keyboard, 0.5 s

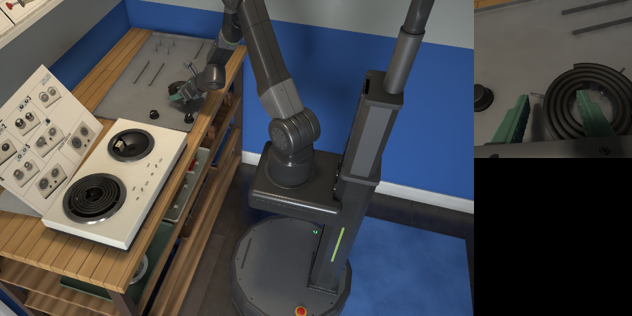R -242 965 1225, -73 59 35, 43 0 90, 52. Base. Camera 1016, 0 74 67, 100 0 0

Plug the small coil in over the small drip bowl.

> r3 x50
